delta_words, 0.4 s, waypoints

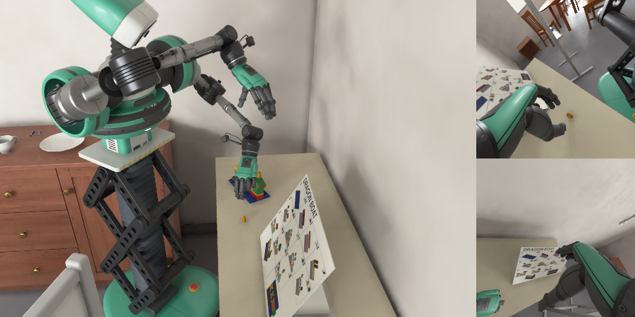R 44 483 1127, -1 100 0, 78 1 -62, 96, tips 15 -12 123, 21 106 124, 4 106 125, -13 107 122, -28 104 102. L -2 863 1243, 0 100 0, 24 1 97, 38, tips 15 -20 125, 24 -73 126, 6 -73 125, -10 -41 64, -21 -40 59. Base. Camera 1700, -1 50 87, 100 2 0

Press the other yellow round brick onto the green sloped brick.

R right 0t500500500 L right 3 down 58 near 24 tipaway 1 cw 4t500500500i500500500m500500500r500500502l501500501 B500500500
